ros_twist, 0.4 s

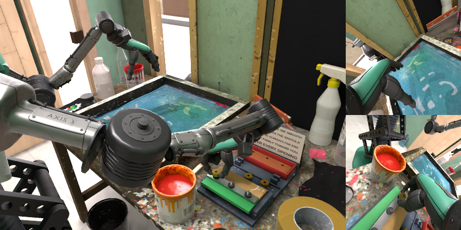R 510 -304 79, 0 2 -100, -46 89 2, 7, tips 16 31 124, 16 63 125, 6 44 72, -10 41 64, -21 40 57. L 556 125 234, 0 0 -100, -100 0 0, 96, tips 15 12 123, 21 -106 124, 4 -106 125, -13 -107 122, -28 -104 102. Base. Camera 118 -705 597, 48 72 -51, 81 -58 -7

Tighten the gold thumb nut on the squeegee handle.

right_twist: {linear: {x: -0.001, y: 0.005, z: -0.003}, angular: {x: -0.01, y: 0.03, z: -1.88}}
right_gripper: {position: 0.000}
right_thumb: {thumb_x: 0.000, thumb_y: 0.011, thumb_z: -0.003}
right_index: {index_x: 0.001, index_y: -0.010, index_z: -0.003}
right_middle: {middle_x: 0.000, middle_y: 0.001, middle_z: -0.011}
right_ring: {ring_x: 0.000, ring_y: 0.000, ring_z: -0.007}
right_little: {little_x: 0.000, little_y: 0.000, little_z: -0.006}
left_twist: {linear: {x: 0.000, y: 0.000, z: 0.000}, angular: {x: 0.00, y: 0.00, z: 0.00}}
left_gripper: {position: 0.096}
left_thumb: {thumb_x: 0.000, thumb_y: 0.000, thumb_z: 0.000}
left_index: {index_x: 0.000, index_y: 0.000, index_z: 0.000}
left_middle: {middle_x: 0.000, middle_y: 0.000, middle_z: 0.000}
left_ring: {ring_x: 0.000, ring_y: 0.000, ring_z: 0.000}
left_little: {little_x: 0.000, little_y: 0.000, little_z: 0.000}
cmd_vel: {linear: {x: 0.000, y: 0.000}, angular: {z: 0.000}}
